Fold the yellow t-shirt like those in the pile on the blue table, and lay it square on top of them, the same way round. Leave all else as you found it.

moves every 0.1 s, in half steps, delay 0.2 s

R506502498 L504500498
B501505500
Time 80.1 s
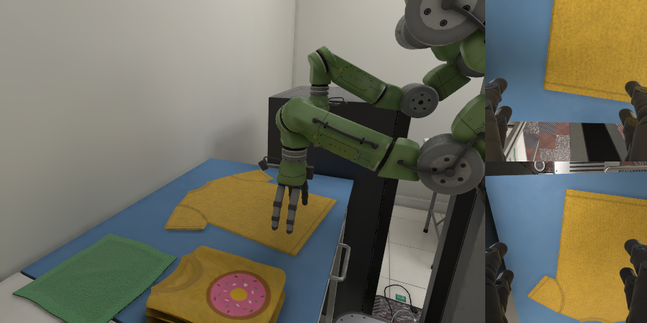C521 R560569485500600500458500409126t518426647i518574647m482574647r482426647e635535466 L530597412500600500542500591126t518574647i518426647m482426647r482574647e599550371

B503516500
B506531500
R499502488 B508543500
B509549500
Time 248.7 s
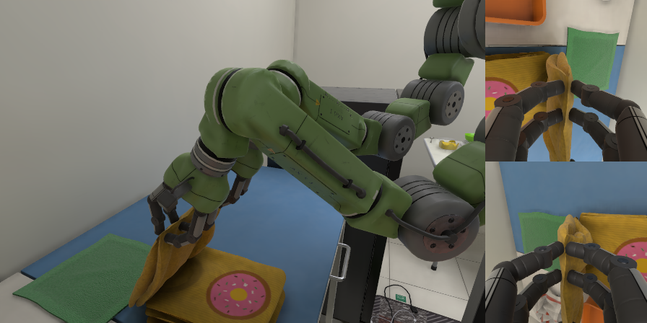C521 R484568379452585523577553465000t519491644i518507643m482507643r482489646e577544399 L470568349452585522423447536003t518511645i518492644m482491644r482510645e566557337

L502502498
hold
hold
hold
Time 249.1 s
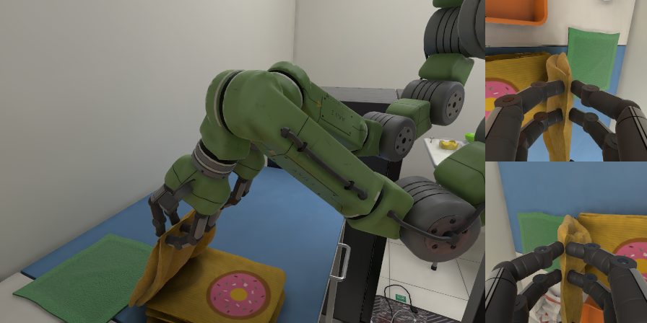C521 R485569379452585523577553465000t519491644i518507643m482507643r482489646e578544399 L471569349452585522423447536003t518511645i518492644m482491644r482510645e566558337

hold
R510504493 L510506493
R521508489 L521510487
R527512486498500502500 L527512486
R527512486 L527510486
R525512486500500500500 L525512486
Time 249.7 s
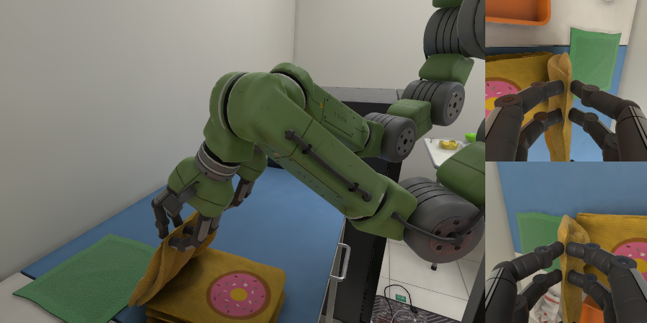C521 R486569378452585523577553465000t519491644i518507643m482507643r482489646e579545399 L472569348452585522423447536003t518511645i518492644m482491644r482510645e569558337

R523512487 L523514485
R523514487 L523514485
R523516487 L523516487
R523514487 L523516487
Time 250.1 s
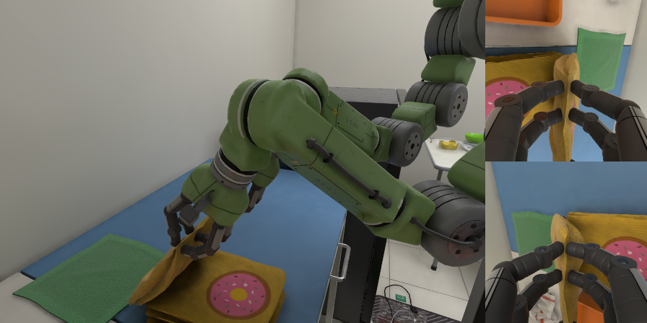C521 R492571376452585522577553464000t519491644i518507643m482507643r482489646e583548400 L477571345452585522423447536003t518511645i518492644m482491644r482510645e574560337

R523514487 L523516487
R523516487 L523516487
R521516487 L523518487
R521518487 L523518487
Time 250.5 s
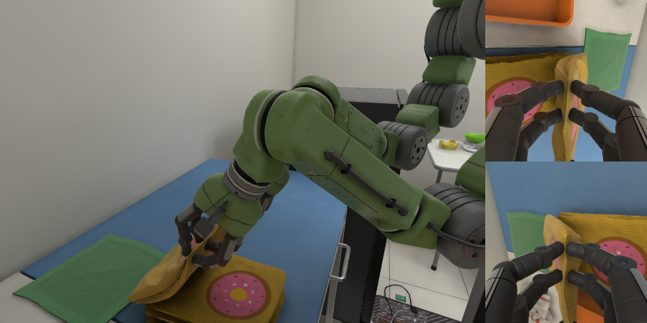C521 R496574374452585522577553464000t519491644i518507643m482507643r482489646e586550400 L482574343452585522423447536003t518511645i518492644m482491644r482510645e579561337

R523520487500500498500 L521518487
R521520487 L521518487
R521518489 L521520489500502498500
R521520489498500500500 L521522489
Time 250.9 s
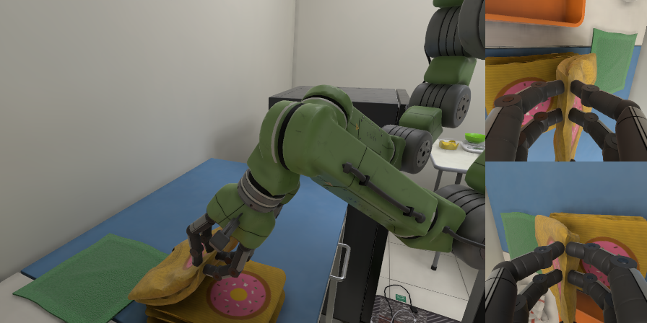C521 R500578372452585522577553464000t519491644i518507643m482507643r482489646e589552400 L486577341452585522423447536003t518511645i518492644m482491644r482510645e584562338

R521520487 L521522487
R519522487 L519522487
R519522489500500498500 L519520489
R519522491 L519524489
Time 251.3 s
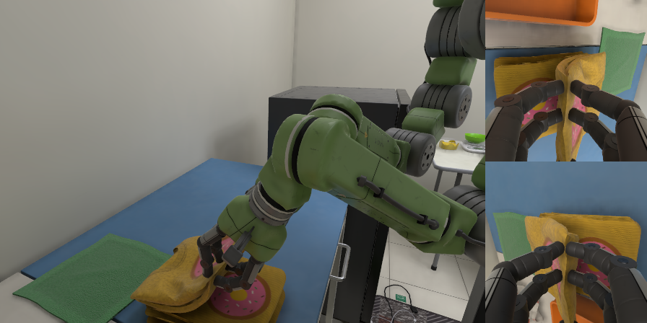C521 R504581370452585521577552464000t519491644i518507643m482507643r482489646e592554400 L491581339453585522423448536003t518511645i518492644m482491644r482510645e589562339

R517522489 L517524489500500498500
R517522489 L517524491
R517524491 L517524491
R517524491500500498500 L517524489498498500500
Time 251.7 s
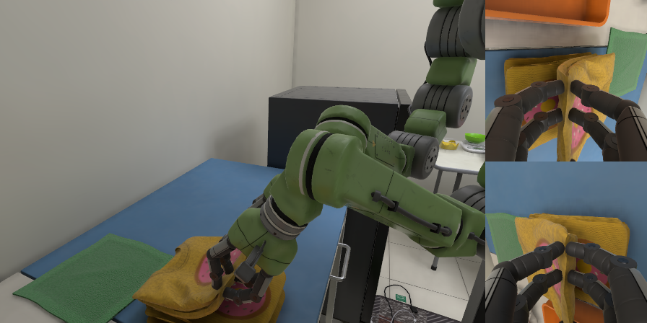C521 R508586368453586521578551463000t519491644i518507643m482507643r482489646e594556401 L494586338453586522422448536003t518511645i518492644m482491644r482510645e593563340

R517524491 L517524489
R515524491 L517526491e506510502
R515526491e508504506 L515526491e504516502
R515526491498500498500e508498506 L515524491500500498500e502514500
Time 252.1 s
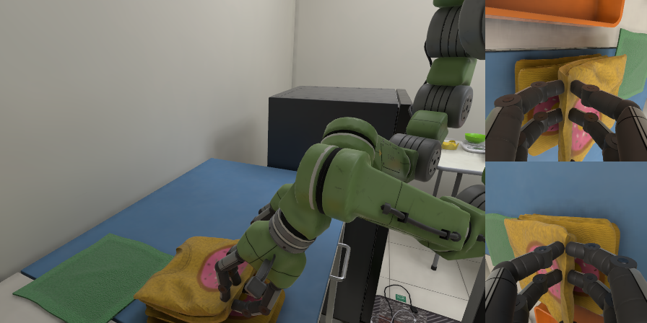C521 R511590367454586521578551463000t519491644i518507643m482507643r482489646e596558401 L497590336454586521422449536003t518511645i518492644m482491644r482510645e597563341

R515524491 L515524491e504504500
R515526491 L515528491498500498500e506502502
R513524491500500498500 L513524491498500498500e504502500
R508516495 L508514495
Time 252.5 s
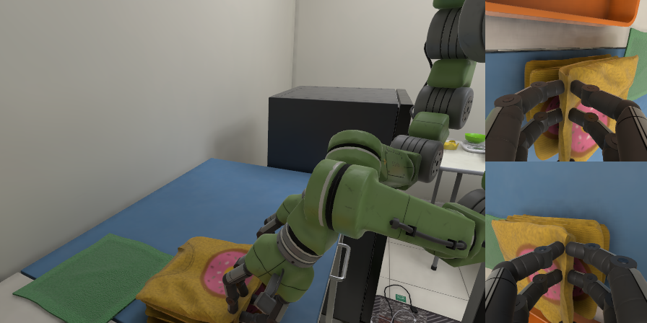C521 R514595365455587520579549463000t519491644i518507643m482507643r482489646e598559402 L500595335455587521421450536003t518511645i518492644m482491644r482510645e599566343

L504508496
hold
hold
hold
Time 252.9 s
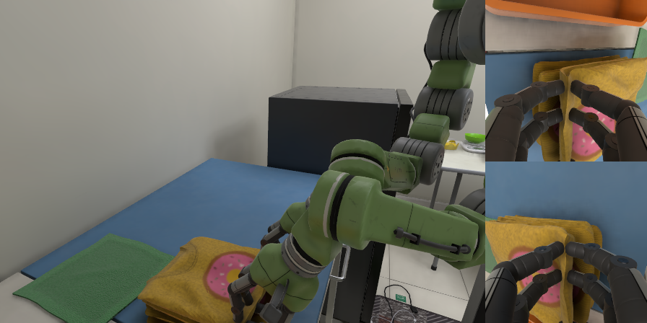C521 R516598364456587520579549463000t519491644i518507643m482507643r482489646e599560402 L502598334456587520421451537003t518511645i518492644m482491644r482510645e601566343

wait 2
R504504496 L504504496
R506508494 L506508494
R506512494 L506512494
R506512494 L506512496
R506510494 L506512496
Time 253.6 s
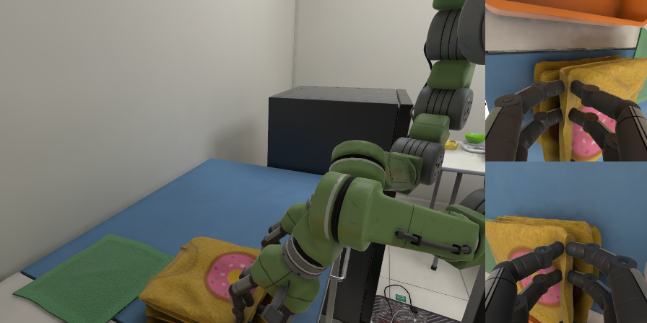C521 R516599364456587520579549463000t519491644i518507643m482507643r482489646e600560402 L502599334456587520421451537003t518511645i518492644m482491644r482510645e601566343

R506508496e500498502 L506510494e496508498
R504506496
hold
R502502498
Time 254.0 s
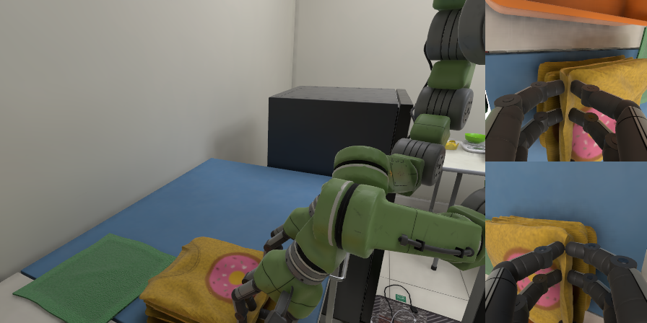C521 R517601364456587520579549463000t519491644i518507643m482507643r482489646e600561402 L503601334456587520421451537003t518511645i518492644m482491644r482510645e602567344

hold
Rt500522487i500469480m500469480r500537476 Lt500475486i500532480m500532480r500465478
Rt500518490i500475485m500474485r500531481 L502504498t500479489i500527485m500527485r500470483
R502504498502500498500t500516492i500477488m500477487r500529484 Lt500481490i500525486m500525486r500473484
R502502498t500511495i500484493m500483492r500522489 L504502498t500486493i500518491m500518491r500480489
Rt500501500i500498500m500498500r500507497 Lt500497498i500504499m500504499r500495497
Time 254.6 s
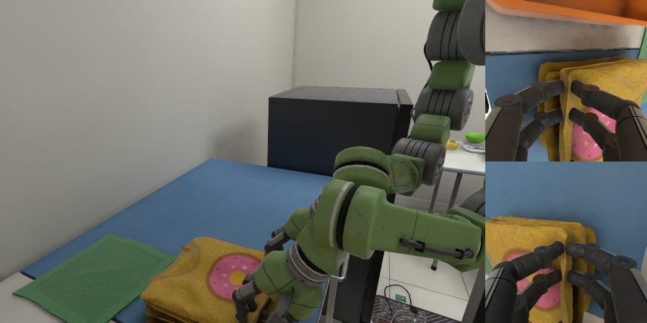C521 R518601364456587520579549463000t519491644i518507643m482507643r482488646e601561403 L503601334456587520421451537003t518511645i518492644m482491644r482510645e602567344

R502500496t500491502i500511503m500510503r500494501 L504500496t500507501i500491502m500491502r500508501
R504500496t500493502i500510503r500495501 Lt500505501i500491503m500492503r500507502
R504498496t500488502i500515503m500514502r500489501 L504498496t500510501i500486502m500486502r500512501
R504496496t500497500i500505501m500505501r500496500 L504498494502500498500t500504501i500494501m500495501r500505501
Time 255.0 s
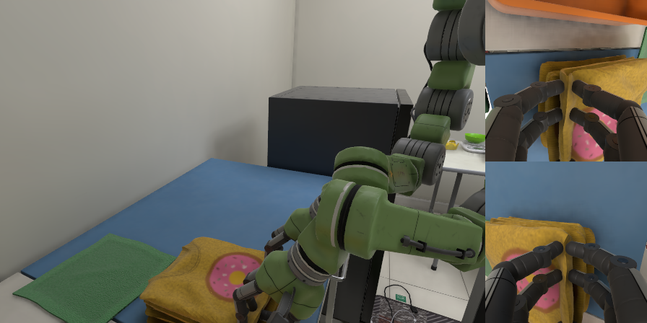C521 R518601364457588521580548463004t519489645i518509645m482510645r482488646e600560402 L504601334456587520421451537008t518514646i518490645m482489645r482512645e603567344

R506496496t500494500i500507500m500506500r500494500 L506496494t500506500i500494500m500494500r500506500
R506496494t500499500i500502500m500501500r500498500 L506496494t500502500i500498500m500498500r500502500
R506496494t500496500i500505500m500504500r500495500 L506496494t500503500i500496500m500496500r500504500
R506494494 L506496494t500502500
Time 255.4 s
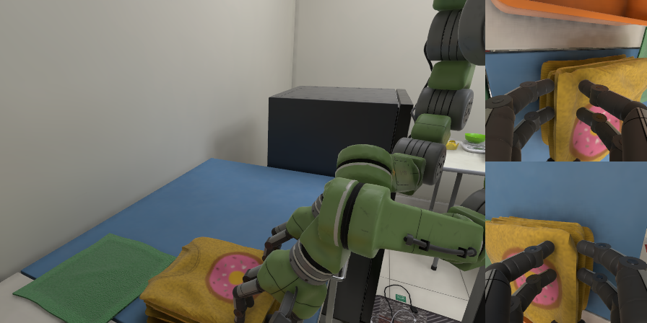C521 R519600363456588521580548463025t519479647i518520647m482521647r482480647e601560402 L505600333456588521420452536027t518522647i518479647m482479647r482521647e602567345

hold
hold
hold
hold
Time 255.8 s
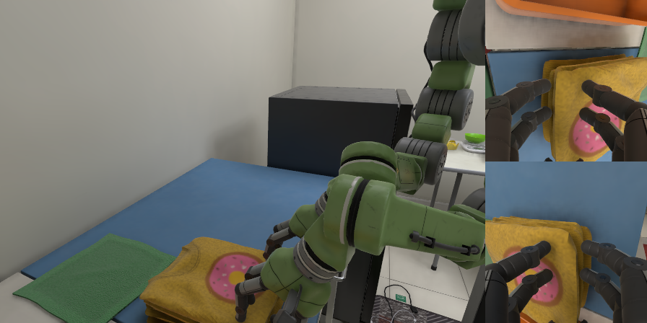C521 R520598363456588521580548463033t519476647i518525647m482524647r482475647e601560402 L506599333456588521420452536034t518525647i518475647m482475647r482525647e603566345

hold
R500502498
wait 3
R506478494t500499500m500501500 L506478496t500501500r500501500
R512456493500500502500t500498500i500502500m500502500r500498500 L512454495498500502500t500502500i500498500m500498500r500502500
R512442493t500493500i500507500m500507500r500493500 L514442493t500507500i500493500m500493500r500507500
R512444495t500498500i500502500m500502500r500498500 L512444495t500502500i500498500m500498500r500502500e482496493
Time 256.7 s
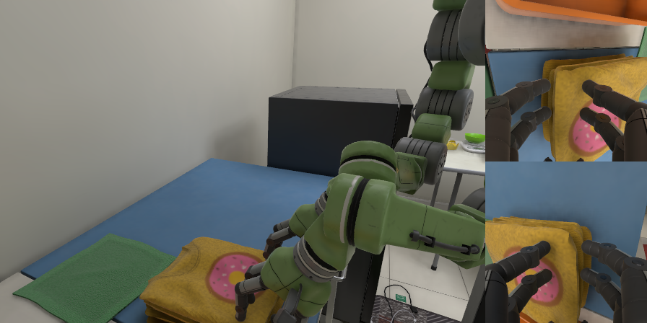C521 R520597363457588521580548463034t519475647i518525647m482525647r482475647e601560402 L506597333456588521420452536034t518525647i518475647m482475647r482525647e603566345

R508442495500500500500t500494500i500505500m500506500r500494500 L508444495t500505500i500494500m500494500r500506500e473498488
R504444494t500498500i500502500m500502500r500498500 L506444494t500502500i500498500m500498500r500502500e467498486
R502442496t500493500i500507500m500507500r500493500 L504444494t500507500i500493500m500493500r500507500
R502442496t500498500i500502500m500502500r500498500 L502442496t500502500i500498500m500498500r500502500
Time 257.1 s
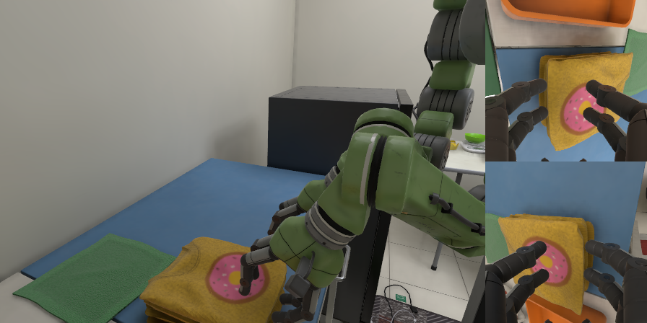C521 R522585362455587520579549463043t519470647i518530647m482529647r482470647e601556401 L508584332455587520421451537043t518530647i518470647m482470647r482530647e601565345

R502442498t500494500i500506500m500507500r500494500 L502444498t500506500i500494500m500494500r500506500
R502446498t500490500i500510500m500511500r500490500 L500446498t500510500i500490500m500490500r500510500e461488484
R502466498t500485500i500515500m500515500r500485500 L500466498t500515500i500485500m500485500r500515500
Rt500483500i500518500m500517500r500482500 Lt500517500i500482500m500482500r500518500
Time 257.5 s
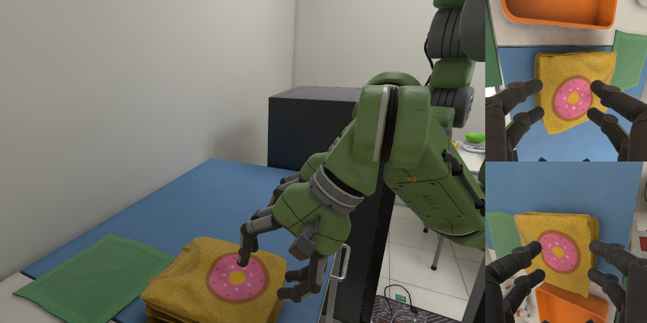C521 R523572362456587520579549463053t519465647i518534647m482534647r482465647e600550399 L509572332456587520421451537054t518535647i518465647m482465647r482535647e595563342

Rt500483499i500518499m500518499r500482499 Lt500517499i500482499m500482499r500518499
Rt500484499i500518499m500518499r500482499 Lt500516499i500482499m500482499r500518499
Rt500483499i500518499m500518499r500482499 Lt500517500i500482500m500482500r500518500
Rt500489501i500514500m500514500r500486500 Li500486500m500486500r500514500
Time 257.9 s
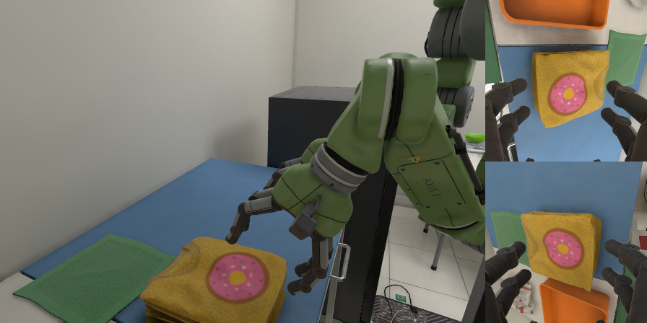C521 R523567362456587520579549463093t519444647i518554647m482554647r482446647e599547398 L509567332456587520421451537094t518556647i518445647m482446647r482554647e592562341

Ri500508500m500508500
Rt499496500 L502504498t500503500
Rt499498500
L502504496t500501500
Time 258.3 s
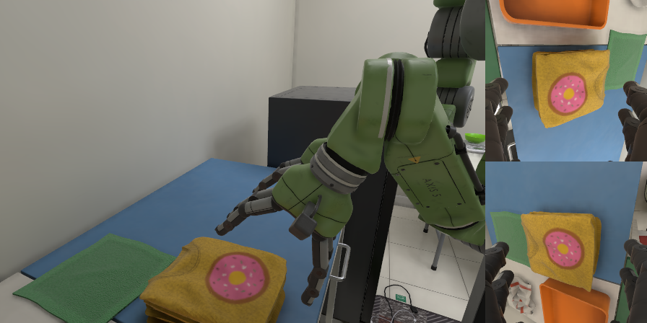C521 R523567362456587520579549463126t519428647i518574647m482574647r482426646e599547398 L509567332456587520421451537126t518573647i518426647m482426647r482574647e592562341

L502504496
hold
hold
hold
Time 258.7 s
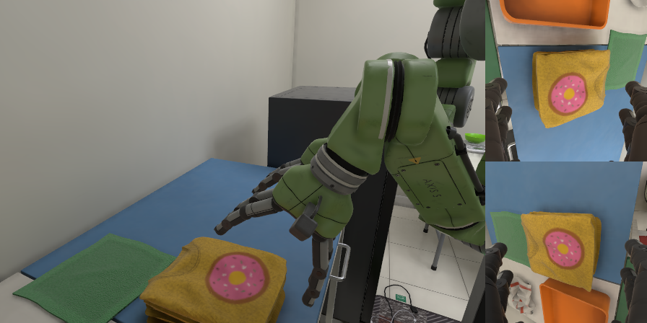C521 R523567362456587520579549463126t518426647i518574647m482574647r482426647e599547398 L509567332456587520421451537126t518574647i518426647m482426647r482574647e593562341

hold
hold
hold
hold
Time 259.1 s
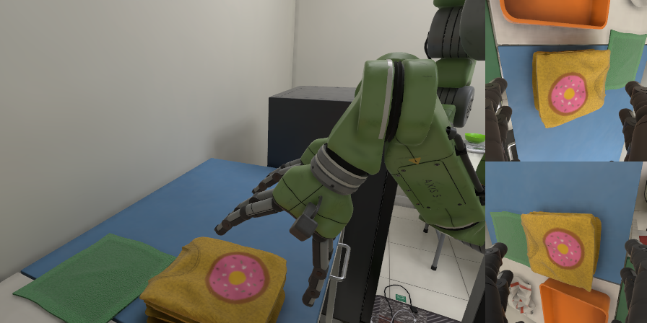C521 R523567362456587520579549463126t518426647i518574647m482574647r482426647e599547398 L509568332456587520421451537126t518574647i518426647m482426647r482574647e593562341

hold
hold
hold
hold
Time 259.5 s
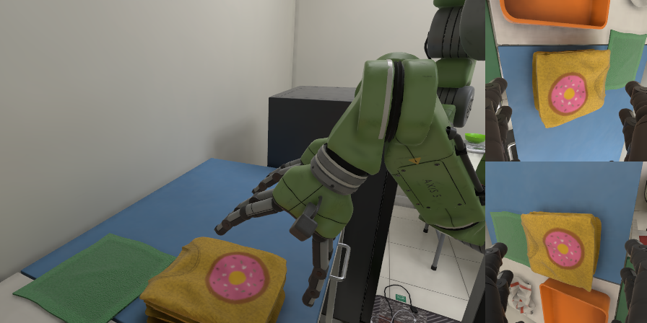C521 R523567362456587520579549463126t518426647i518574647m482574647r482426647e599547398 L509568332456587520421451537126t518574647i518426647m482426647r482574647e593562341

done
